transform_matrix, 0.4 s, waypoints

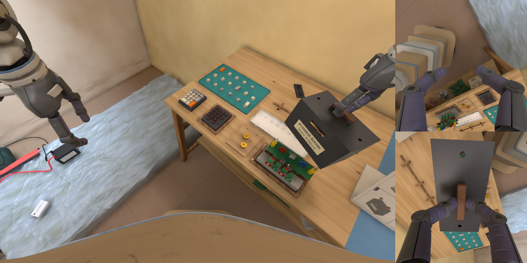R 357 -370 314, 1 -1 -100, -33 94 -1, 7, tips 0 -12 145, 0 12 146. L 299 261 324, 0 0 -100, 97 26 0, 47, tips 0 32 146, 0 -32 147. Base. Head 0 57. Camera 86 -1 644, 54 0 -84, 0 -100 0
right matrix: -0.944 -0.329 0.006 0.357 -0.329 0.944 -0.011 -0.370 -0.002 -0.013 -1.000 0.314; gripper: 0.007; thumb: 0.000 -0.012 0.145; index: 0.000 0.012 0.146
left matrix: -0.260 0.966 0.001 0.299 0.966 0.260 -0.002 0.261 -0.002 0.001 -1.000 0.324; gripper: 0.047; thumb: 0.000 0.032 0.146; index: 0.000 -0.032 0.147
base: 0.000 0.000 0.000
head: 0.002 1.000

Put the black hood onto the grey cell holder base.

right matrix: -0.728 -0.686 0.006 0.326 -0.686 0.728 -0.004 -0.328 -0.001 -0.007 -1.000 0.308; gripper: 0.000; thumb: 0.000 0.013 0.132; index: 0.000 -0.025 0.122
left matrix: -0.260 0.966 0.002 0.299 0.966 0.260 -0.002 0.261 -0.002 0.001 -1.000 0.324
base: 0.000 0.001 0.000
